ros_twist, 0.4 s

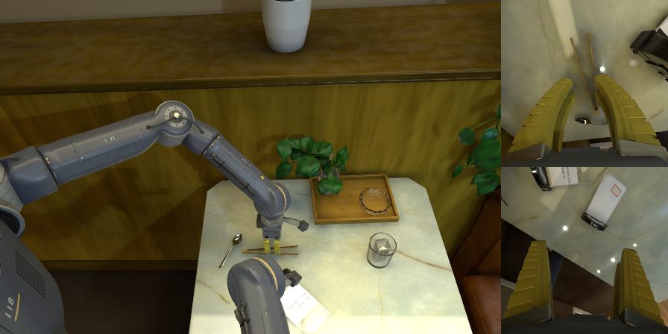R 507 -146 268, 0 0 -100, 21 -98 0, 110. L 659 175 33, 0 0 -100, -46 -89 0, 35. Camera 434 -452 1179, 18 63 -75, 94 -34 -6

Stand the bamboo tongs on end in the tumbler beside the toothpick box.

right_twist: {linear: {x: 0.000, y: 0.000, z: 0.000}, angular: {x: 0.00, y: 0.00, z: 0.00}}
right_gripper: {position: 0.110}
left_twist: {linear: {x: -0.083, y: 0.007, z: 0.051}, angular: {x: 0.00, y: 0.00, z: 0.27}}
left_gripper: {position: 0.034}
